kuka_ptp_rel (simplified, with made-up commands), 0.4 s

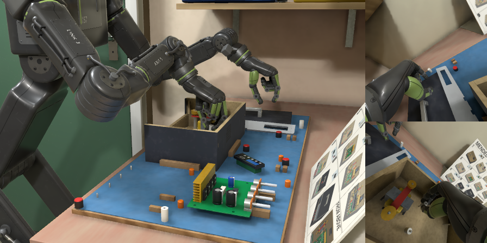R joints 44 26 -71 114 13 -95 78, 438 -57 69, 1 0 -100, 99 -12 1, 4, tips 14 37 124, 23 55 125, 6 57 125, -10 43 56, -22 42 51. L joints 28 12 -20 94 11 -70 17, 592 140 98, 17 -7 -98, -98 11 -18, 13, tips 15 -27 124, 15 -67 125, 7 -43 74, -10 -40 66, -21 -39 60. Torso joints 444. Base. Camera 532 -1081 390, -16 94 -29, 99 16 -1

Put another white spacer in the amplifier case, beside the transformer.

R: PTP_REL {A1 -1.37, A2 -0.06, A3 -1.17, A4 -1.91, A5 -1.76, A6 2.45, A7 0.67}
R: GRIP(0.0)
R: SET_thumb({thumb_x -1.1, thumb_y -3.8, thumb_z 1.7})
R: SET_index({index_x 0.6, index_y 1.9, index_z 1.5})
R: SET_middle({middle_x 1.0, middle_y 0.8, middle_z 0.6})
R: SET_little({little_x 0.7, little_y -1.0, little_z 1.1})
L: PTP_REL {A1 5.44, A2 -0.15, A3 -2.64, A4 -9.64, A5 -0.23, A6 3.51, A7 15.57}
SET_torso({t1 -1.4})
